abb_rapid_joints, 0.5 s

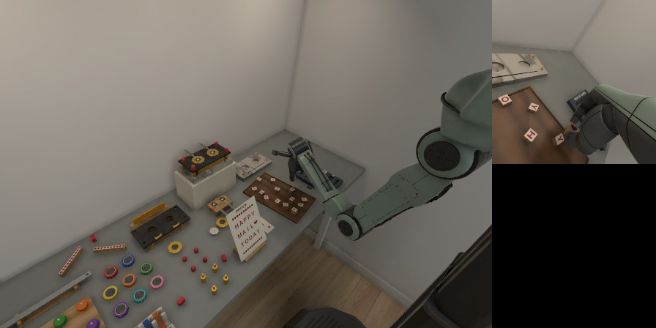R joints 6 13 104 -28 -96 47, 591 -139 113, -5 3 -100, 48 -88 -5, 7, tips 20 38 148, 21 75 150, 8 53 78, -13 50 70. Torso joints 754. Base. Camera 3 678 931, 59 -52 -62, -62 -78 5
MoveAbsJ [6.0,12.9,103.6,-28.5,-95.9,46.5], vmax, fine, tool0;
g_MoveTo 7.4;
Set_thumb [19.7,37.8,148.2];
Set_index [20.9,75.4,149.6];
Set_middle [8.3,53.1,78.3];
Set_ring [-13.4,49.5,70.3];
Set_torso [754.4];
Set_base [0.0,0.0,0.0];

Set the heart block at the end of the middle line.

MoveAbsJ [22.2,13.9,103.9,-6.5,-89.3,8.0], vmax, fine, tool0;
g_MoveTo 0.0;
Set_thumb [21.4,50.7,144.5];
Set_index [22.8,62.7,145.8];
Set_middle [8.3,54.1,76.2];
Set_ring [-13.4,50.4,68.1];
